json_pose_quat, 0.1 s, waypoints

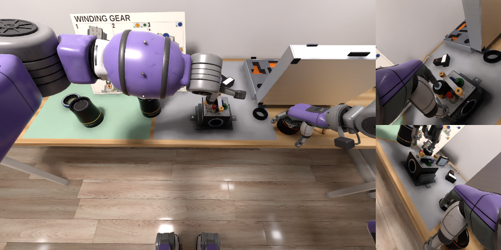R 397 -320 83, 0 0 -100, 87 49 0, 59, tips 15 -4 124, 15 97 125, 7 43 74, -10 40 66. L 492 -76 124, 3 -1 -100, -96 26 -3, 29, tips 15 -17 124, 15 -77 125, 6 -43 74, -10 -41 66. Base. Head 0 57. Camera 136 0 525, 54 0 -84, 0 -100 0
{"right": {"position": [0.397, -0.320, 0.083], "rotation": [0.001, -0.503, -0.864, 0.002], "gripper": 0.059, "thumb": [0.015, -0.004, 0.124], "index": [0.015, 0.097, 0.125], "middle": [0.007, 0.043, 0.074], "ring": [-0.010, 0.040, 0.066]}, "left": {"position": [0.492, -0.076, 0.124], "rotation": [0.008, -0.606, 0.795, -0.013], "gripper": 0.029, "thumb": [0.015, -0.017, 0.124], "index": [0.015, -0.077, 0.125], "middle": [0.006, -0.043, 0.074], "ring": [-0.010, -0.041, 0.066]}, "base": [0.000, 0.000, 0.000], "head": [0.000, 0.996]}

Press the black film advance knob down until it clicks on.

{"right": {"position": [0.399, -0.321, 0.083], "rotation": [0.000, -0.507, -0.862, -0.001], "gripper": 0.060, "middle": [0.007, 0.044, 0.074], "ring": [-0.010, 0.040, 0.065]}, "left": {"position": [0.489, -0.074, 0.108], "rotation": [0.002, -0.603, 0.798, 0.002], "thumb": [0.015, -0.016, 0.124], "index": [0.016, -0.078, 0.126], "middle": [0.006, -0.044, 0.074], "ring": [-0.010, -0.040, 0.065]}, "head": [0.015, 0.989]}
